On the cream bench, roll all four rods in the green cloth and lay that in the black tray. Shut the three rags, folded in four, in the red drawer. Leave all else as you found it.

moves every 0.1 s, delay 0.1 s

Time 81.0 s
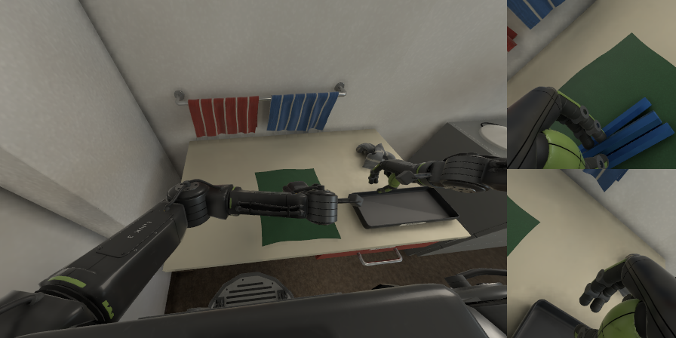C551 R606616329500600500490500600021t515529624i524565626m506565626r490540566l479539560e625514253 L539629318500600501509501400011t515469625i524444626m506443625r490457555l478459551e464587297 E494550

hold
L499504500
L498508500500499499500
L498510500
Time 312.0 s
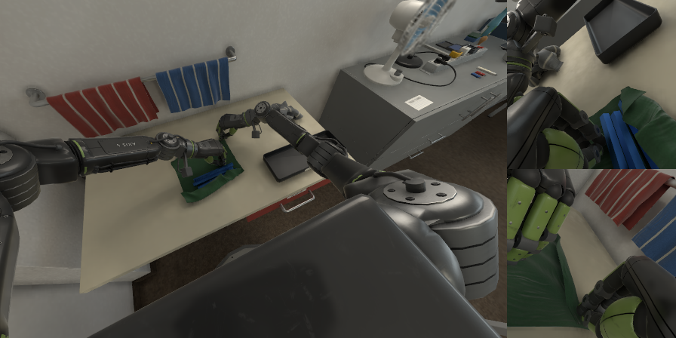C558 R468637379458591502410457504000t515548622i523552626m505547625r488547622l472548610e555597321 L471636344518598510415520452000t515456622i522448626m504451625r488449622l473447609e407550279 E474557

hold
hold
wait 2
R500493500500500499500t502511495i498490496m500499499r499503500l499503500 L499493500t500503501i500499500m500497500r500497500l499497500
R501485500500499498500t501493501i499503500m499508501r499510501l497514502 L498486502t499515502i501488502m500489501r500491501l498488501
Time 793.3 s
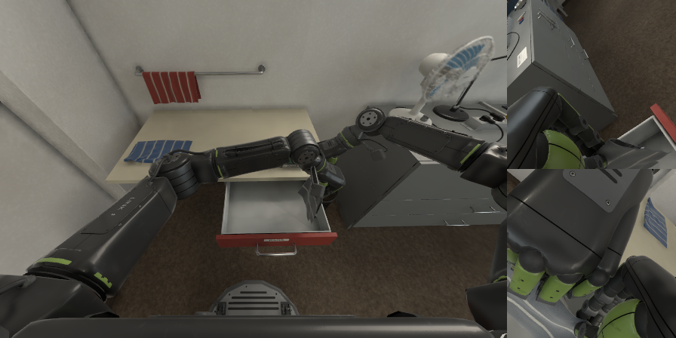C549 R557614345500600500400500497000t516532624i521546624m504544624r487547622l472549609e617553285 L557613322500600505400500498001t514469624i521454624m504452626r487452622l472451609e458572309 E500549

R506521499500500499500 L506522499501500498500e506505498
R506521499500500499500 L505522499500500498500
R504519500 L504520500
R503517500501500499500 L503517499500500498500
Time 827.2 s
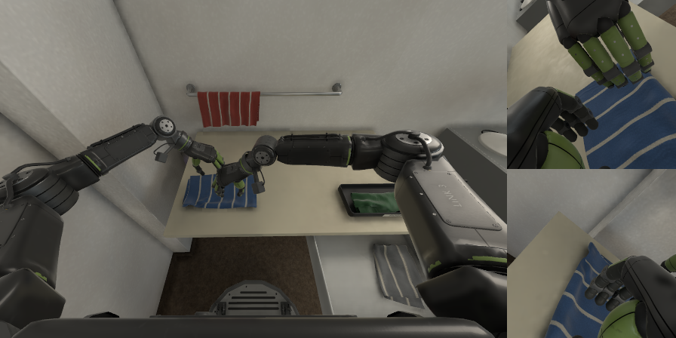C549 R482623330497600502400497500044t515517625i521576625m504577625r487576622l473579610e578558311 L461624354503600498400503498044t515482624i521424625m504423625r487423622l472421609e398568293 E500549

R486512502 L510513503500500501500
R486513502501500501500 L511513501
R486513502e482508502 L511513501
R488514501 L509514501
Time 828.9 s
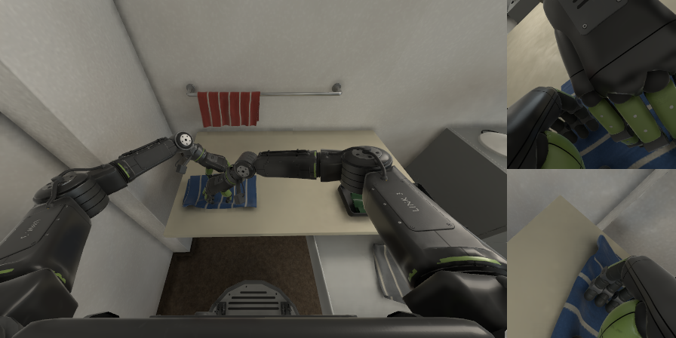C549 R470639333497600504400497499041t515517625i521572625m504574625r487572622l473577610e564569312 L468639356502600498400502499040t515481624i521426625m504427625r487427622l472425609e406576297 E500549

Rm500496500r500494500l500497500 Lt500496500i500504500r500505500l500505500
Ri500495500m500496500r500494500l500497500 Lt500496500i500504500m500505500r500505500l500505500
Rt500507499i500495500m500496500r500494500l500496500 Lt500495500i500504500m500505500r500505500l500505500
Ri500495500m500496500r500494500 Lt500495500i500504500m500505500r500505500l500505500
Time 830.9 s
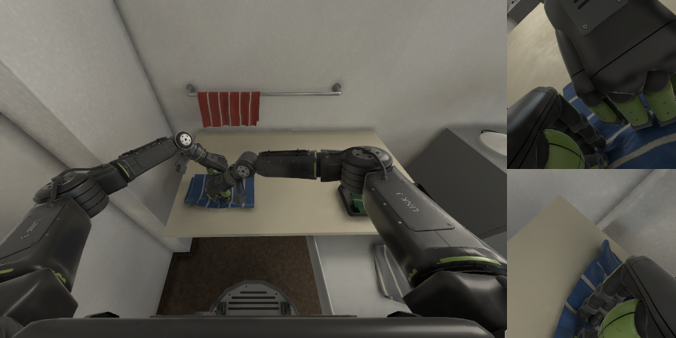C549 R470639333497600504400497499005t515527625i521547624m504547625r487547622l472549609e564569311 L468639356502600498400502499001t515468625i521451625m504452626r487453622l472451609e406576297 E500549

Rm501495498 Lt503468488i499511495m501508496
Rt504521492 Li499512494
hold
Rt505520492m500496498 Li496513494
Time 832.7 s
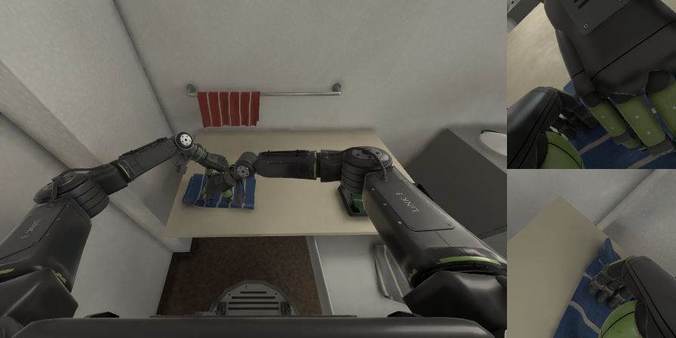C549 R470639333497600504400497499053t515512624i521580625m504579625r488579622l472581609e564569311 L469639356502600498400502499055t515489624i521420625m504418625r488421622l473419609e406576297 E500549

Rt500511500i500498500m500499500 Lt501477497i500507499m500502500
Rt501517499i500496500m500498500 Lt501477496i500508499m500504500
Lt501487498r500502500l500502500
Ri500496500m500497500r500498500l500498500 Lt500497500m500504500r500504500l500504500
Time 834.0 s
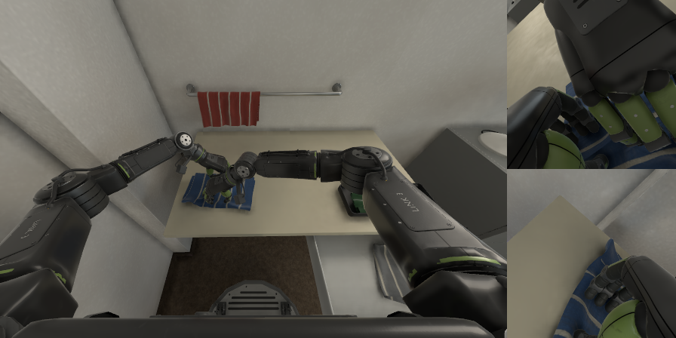C549 R470639333497600504400497499039t515522624i521576625m504576625r488576622l472578609e564569311 L468639356503600498400503499030t515470623i521428625m504423625r488430622l472428609e406576297 E500549

Rt500489500
hold
Rt500492501 Lr500501500
Rt501494501 L500501499
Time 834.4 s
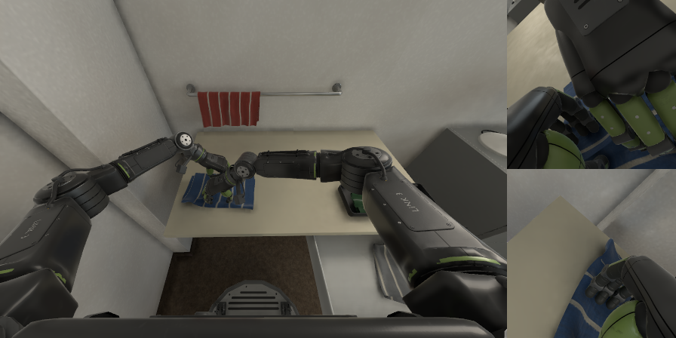C549 R470639333497600504400497499049t515514624i521578625m504578625r488579622l472580609e564569311 L469639356503600498400503499030t515471624i521428625m504423625r488430622l472429609e406576297 E500549

hold
Rt501496501
Rt501497501
hold
Rt501497500
Rt501498500
hold
R502503499500500500500 Lt500496499i500503499m500503499
R500503499t501499500 L499501499t501487497i500508499m500505499
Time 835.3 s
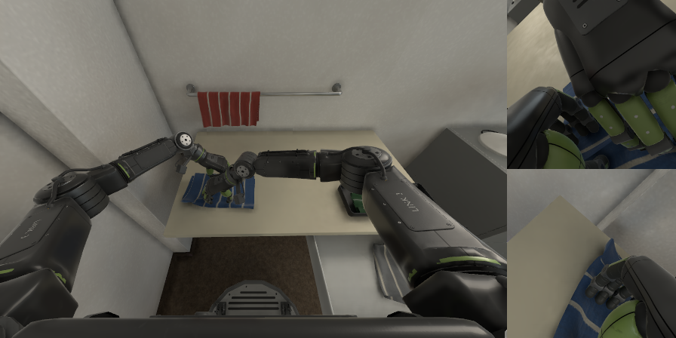C549 R470639333497600504400497499050t515513625i521578625m504578625r488579622l472580609e564569312 L468639356503600498400503499030t515470624i521428625m504423625r488431622l472429609e406576297 E500549

R499503499499500500500 Lt502477492i500513497m500508498
R499503499499500500500 L499500499500500501500t502477491i500512497m500508498l500501500
R498503499499500500500t501502500 L498500499t502484493i500510497m500507499r500502500l500503500
R498503499t501504500 L498499499500500501500i500508498m500505499r500503500l500504500
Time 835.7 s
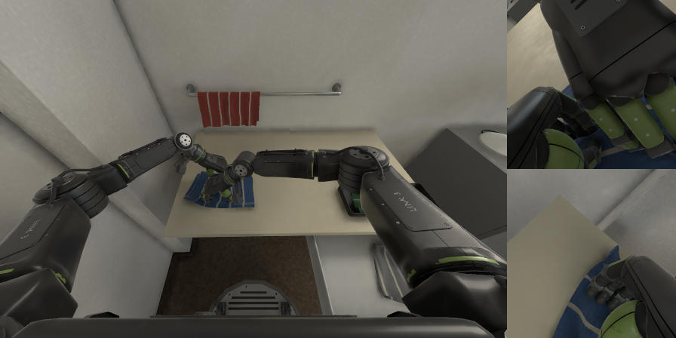C549 R469639333498600503400498499052t515511624i521578625m504578625r488579622l472580609e562569312 L468640356502600498400502499003t517452618i521437623m504431624r488431622l472429609e406576297 E500549

R498502499500500500500 L498499499t501492497r500503500
R497502499500500500500t501507500 L498500500500500501500i499509498m500504500r500503500l500502500
R497502499499500500500t501508500 L498500500500500501500m500503500l500502500
R497502498t501508500 Lt500495498i499508498r500502500l500502500
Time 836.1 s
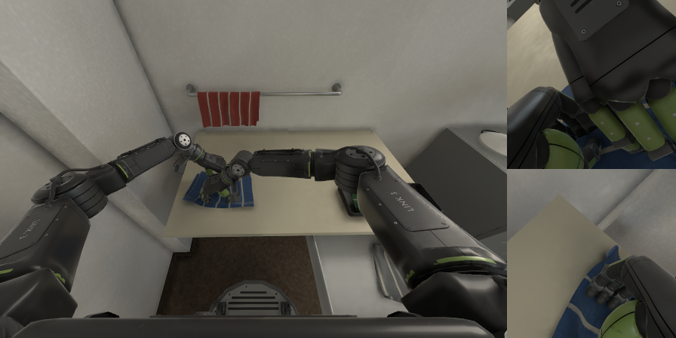C549 R468639333500600502400500499052t515511624i521578625m504578625r488579622l472580609e560569312 L467640356501600498400501499001t517451618i521437624m504434624r488435622l472433609e406576297 E500549

R497502498t501508500 L498500499500500501500t500497499m500502500r500502500l500502500
R497502499499500500500t501508500 L498500499t500499501i500506499m500501500r500502500l500502500
R497502499 L498500499500500501500t500501501i500504499m500500501
Ri500501501 Lt500503502
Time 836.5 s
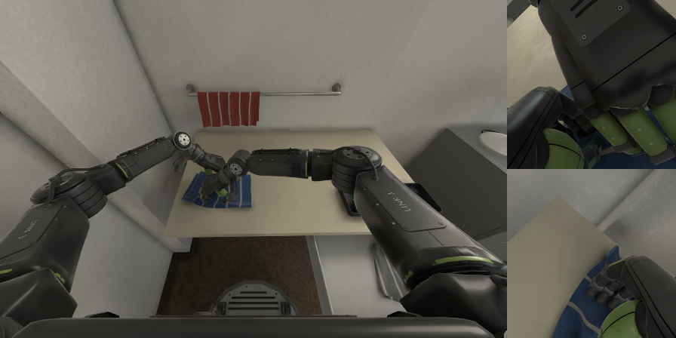C549 R466639333501600501400501499047t516515625i521578625m504578625r488579622l472580609e558569312 L466640356500600498400500499001t517452620i520437624m504435624r488437622l472435609e405576297 E500549

Rt500505500 Lt499504502i500502500r500502500l500501500
Lt499506502i500501500m500499500
Lt499505502i500499500
Lt499505502l500501500
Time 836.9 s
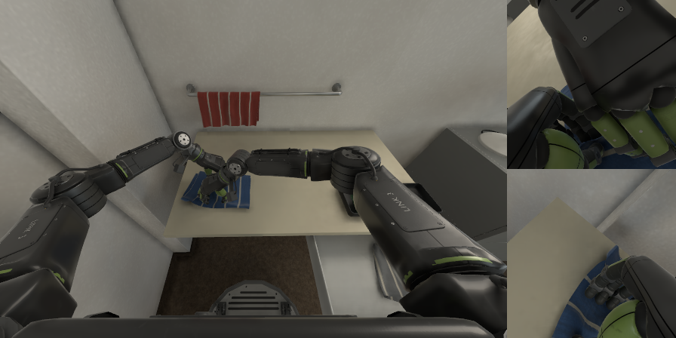C549 R466639333500600501400500499045t515518625i521577626m504578625r488579622l472580609e558569312 L466639356500600498400500499006t516457622i520438624m504434624r488439622l472436609e405575297 E500549

Rt500502499 Lt500504502i501499501m500499501
Ri500502500 Lt500503501
Rt500501499 Lt500503501i500499501
Lr500501500
Rt499499500 Li500499500
Ri500503500
hold
R501501499t499499501 Lt501494498i500503499m500501500
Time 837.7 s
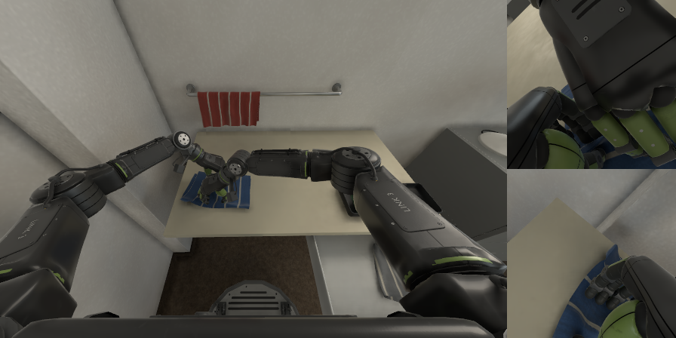C549 R466639333500600501400500499045t515518624i521578625m504578625r488579622l472580609e558569312 L466639356500600498400500499012t515462624i521438625m504434625r488440622l472437609e405575297 E500549

R501500499i501502500 Lt502484494i500508498m500504499
R502498500501500500500 Lt503476489i499513496m500507498
R502495501501500501500t500498500 L500500499500500500500t502480490
R502493501501500502500i500499500 L500500499500500499500t502482491l500501500
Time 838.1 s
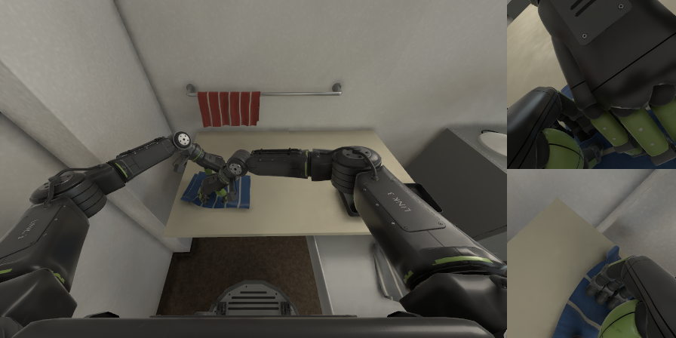C549 R466639333500600501400500500047t515517625i522580625m504578625r488579622l472580609e559569311 L466640356500600498400500499001t516455621i521440624m504438624r488440622l472437609e406575297 E500549

R501492500i499498500 L500500499r500501500
R501493500501500501500 Li500512496l501502500
R501494500e501495501 L500499499t503482491m500504499
Re499496501
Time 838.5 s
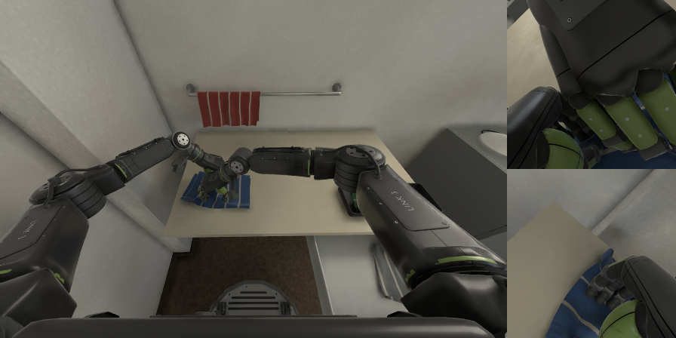C549 R466636334498600502400498499047t515516624i521578625m504578625r488579622l472580609e560568312 L465640356501600498400501499001t516455621i520440624m504438624r488440622l472439609e405576296 E500549

Lr500501500
R500499499 Lt502481491
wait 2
L501498499i500513496r500501500
R501498499 L501497499l500501500
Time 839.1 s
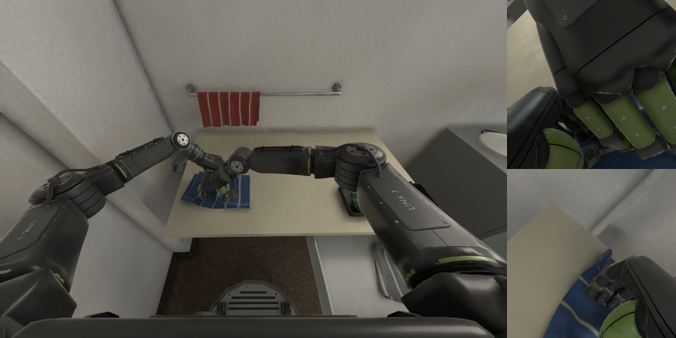C549 R466636334498600502400498499047t515516624i521578625m504578625r488579622l472580609e560567312 L465640356501600498400501499000t516454622i521439625m504438624r488441622l473439609e405576296 E500549

R501497499 L501494499m500504498
R501496499 L501491499t502481490i499514495m500505498
R501496499 L501489499e499493502
R501496499 L501489499e498492501
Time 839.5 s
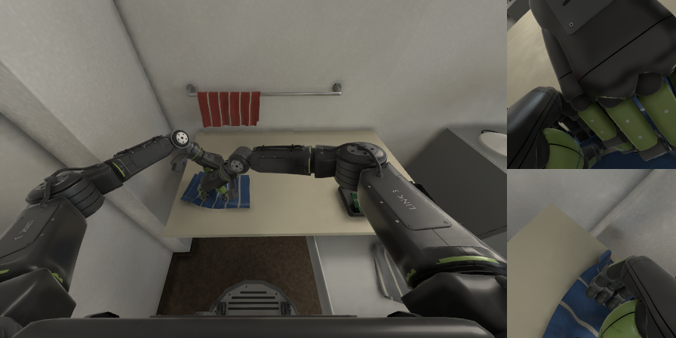C549 R466635333498600502400498499047t515516624i521578625m504578625r488579622l472580609e560567312 L465637356501600498400501499000t516454622i522440625m504439624r488441622l473440609e405575296 E500549

R501496499 L501488499
R501496499 L501488499
R501495499 L501489499
R501496499 L501490499
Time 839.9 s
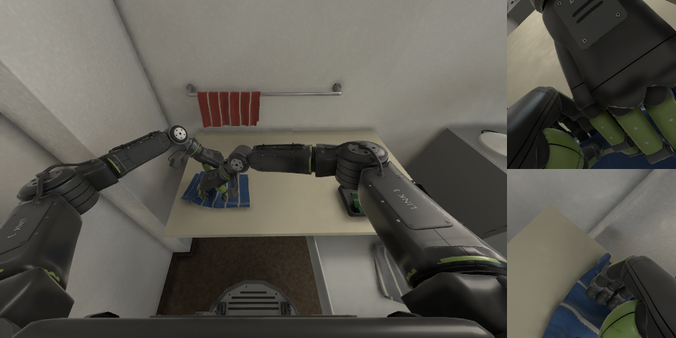C549 R466634334498600502400498499047t515516624i521578625m504578625r488579622l472580609e560566312 L465633356501600498400501499000t516454622i522440625m504439624r488441622l473440609e404572296 E500549

R501497499 L501491499r500501500
L501493499
R501498499
hold
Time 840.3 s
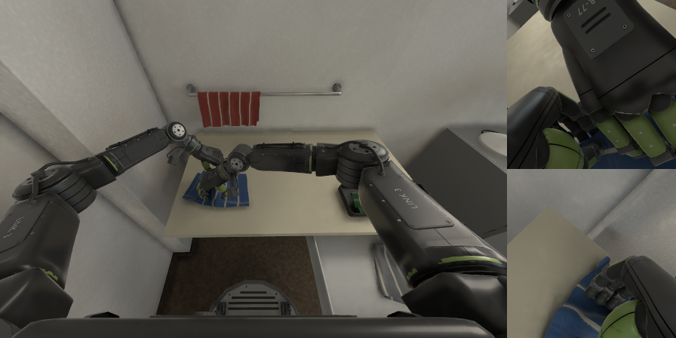C549 R466633334498600502400498500047t515516624i521578625m504578625r488579622l472580609e560565312 L465630356501600498400501499000t516454622i522440625m504439624r488442622l473440609e403570296 E500549

hold
R503498497 L501498499
R504497495
R506496492 L501497499
R508495489 L501496499
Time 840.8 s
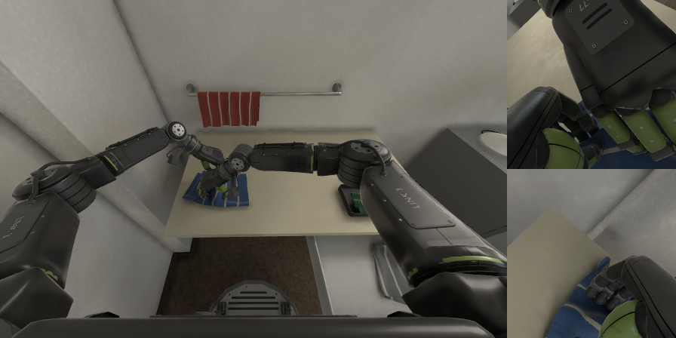C549 R467632333498600503400498500047t515516624i521578625m504578625r488579622l472580609e562565312 L465630356501600498400501499000t516454622i522440625m504439624r488442622l473440609e403570296 E500549

R509494488500501500500 L501495499
R510494487 L501496499
R510494486 L501496499
R510494486500501500500 L500495499
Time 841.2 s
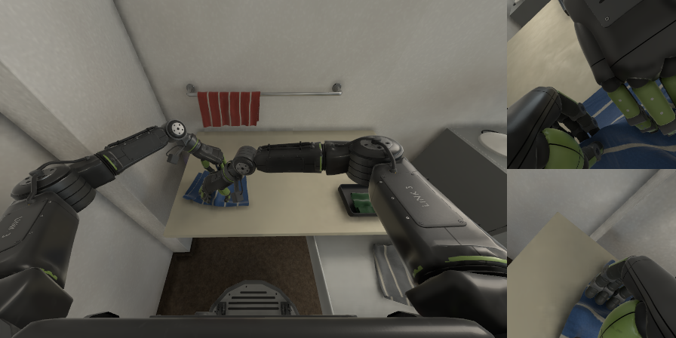C549 R470630328498600503400498500047t515516624i521578625m504578625r488579622l472580609e566562312 L465628356501600498400501499000t516454622i522440625m504439624r488442622l473440609e403570296 E500549

R510493486e510490500 L500495499
R510493486500501500500 L501495499
R509494487
R509495489 L501496499
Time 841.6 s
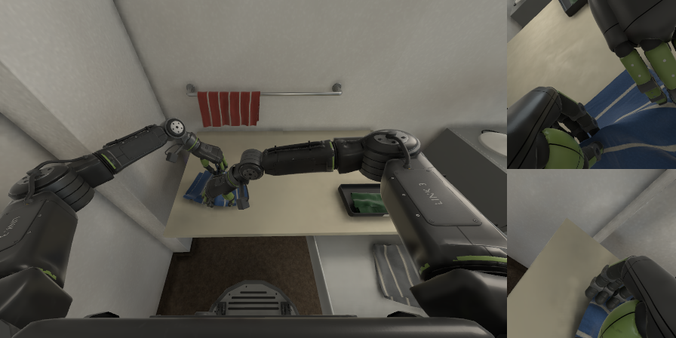C549 R474628322498600503400498502047t515516624i521578625m504578625r488579622l472580609e571558312 L465627356501600498400501499000t516454622i522440625m504439624r488442622l473440609e402569296 E500549

R507496491
R505497494 L501497499
R502498497500501500500
hold
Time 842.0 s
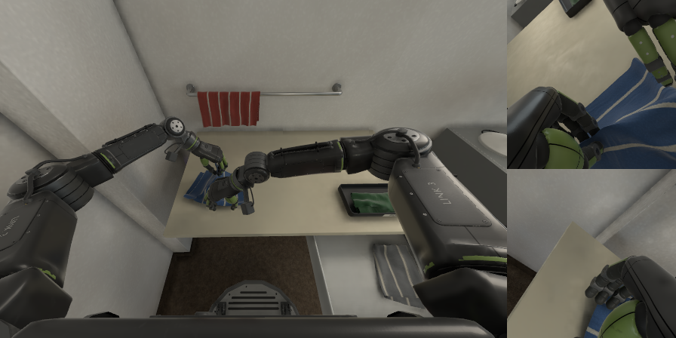C549 R477626319498600503400498502047t515516624i521578625m504578625r488579622l472580609e574557312 L465626356501600498400500499000t516454622i522440625m504439624r488442622l473440609e402569297 E500549

hold
hold
R499498500t500497500i500503500m500504500r500503500l500504500
R497497502500499500500
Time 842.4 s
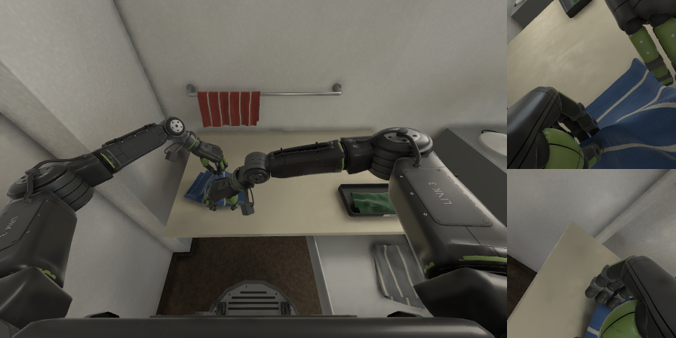C549 R477626319498600503400498503047t515516624i521578625m504578625r488579622l472580609e574557312 L465626356501600498400501499000t516454622i522440625m504439624r488442622l473440609e402569297 E500549

R495496505i500503500m500503500 L501500499
R492496507500499501500
R490496508500499501500 L501500499
R490497509500498500500 L501500499
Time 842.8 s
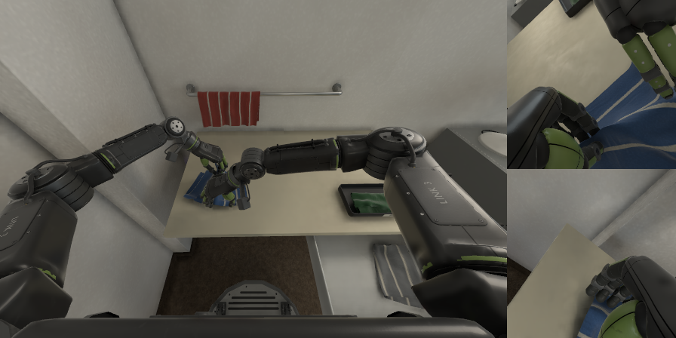C549 R474625322498600502400498502053t515513624i521581625m504581625r488581622l472584609e572557312 L465626356501600498400501499000t516454622i522440625m504439624r488442622l473440609e402569297 E500549

R490497511
R490498512501499500500 L501500499
R491499512 L501500499
R493501512 L501500499
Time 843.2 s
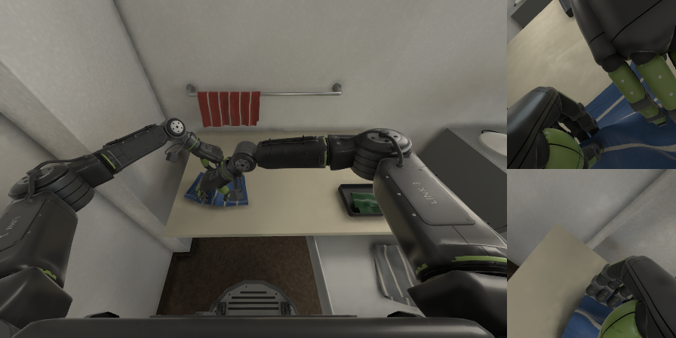C549 R469625327498600503400498499053t515513624i521581625m504581625r488581622l472584609e567558313 L465627356501600498400501499000t516454622i522440625m504439624r488442622l473440609e403569296 E500549

R495505511500500500500 L501500499
R497510509 L501500499
R498514507500500500500 L501500499
R499515504500500499500e492508499 L501500499
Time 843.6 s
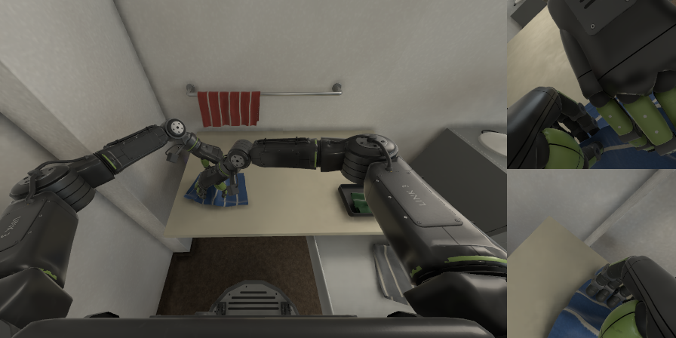C549 R467628332498600502400498499053t515513624i521581625m504581625r488581622l472584609e562562313 L465627356501600498400501499000t516454622i522440625m504439624r488442622l473440609e403570296 E500549

R500515501e493507499 L500500499
R501514500500500500500e497509498 L500500498
R501514499e497510498 L501500499
R501512499 L501500499
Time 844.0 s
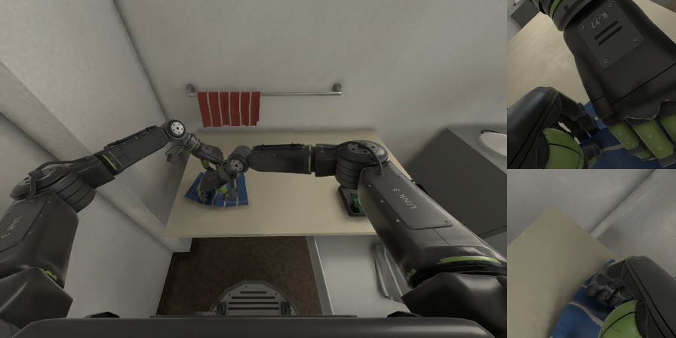C549 R466635333499600502400499499053t515513624i521581625m504581625r488581622l472584609e560566312 L465628356501600498400501499000t516454622i522440625m504439624r488442622l473440609e403570296 E500549

R501508499
R501506499
L501499499
hold
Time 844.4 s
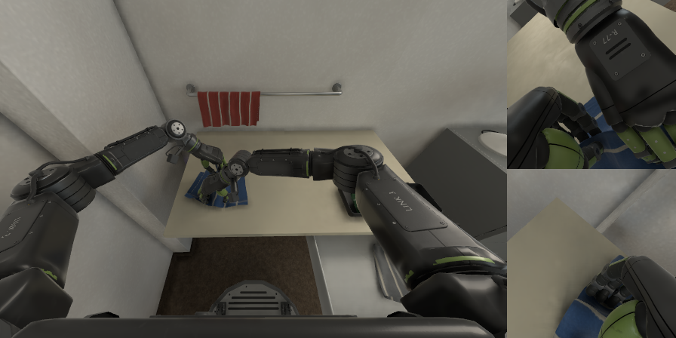C549 R466639333499600502400499499054t515512624i521581625m504581625r488581622l472584609e559568312 L465628356501600498400501499000t516454622i522440625m504439624r488442622l473440609e403570296 E500549

hold
L501499499
R500500499t500506500i500495500m500495500r500495500l500495500 Lt502479489i499515494
R499500499 L499499499t502478489
R498500499500500499500i500495500r500495500l500495500 L498500499
R497499499t500505500i500495500m500495500r500495500l500495500 L498500499
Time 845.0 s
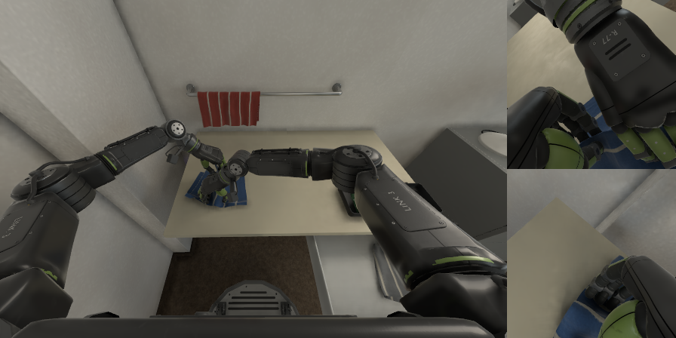C549 R466639333499600502400499499047t514515625i521577625m504577625r488577622l472580609e559568312 L465628356500600498400500499000t517454622i522440625m504439624r488442622l473440609e403570296 E500549

R497499499i500495500r500495500l501495500 L498500499m500505498
R497499499500500500500t501504500i500495500m500496500r500495500l501495500 L498499499
R497499499500500499500t500505500i500495500m500496500r500495500l500495500 L499499499
R497499499i500495500m500496500r500495500l500495500 L499499499
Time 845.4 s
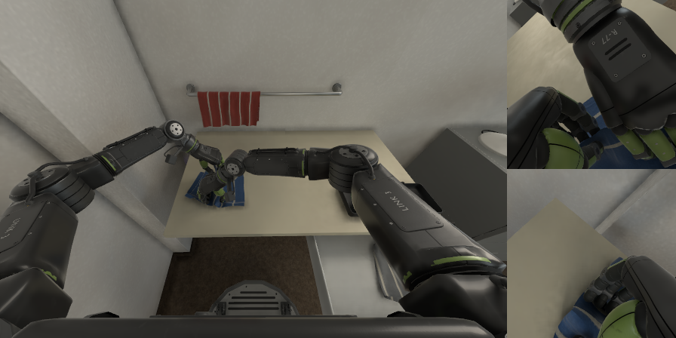C549 R464639333501600502400501499038t515518625i521571625m504572625r488572622l473574609e557568312 L464629356501600498400501499000t517454622i522439625m504439624r488442622l473440609e402570296 E500549

R498499499500500499500t500505500i500495500m500496500r500495500l500495500 L498500499
R498498499t500505500i500495500m500496500r500495500l500495500 L498500499
R498498499501500499500t500506500i500495500m500496501r500495500l500495500 L499499499
R497498499t500506500i500495500m500496501r500495500l500495500 L499499499
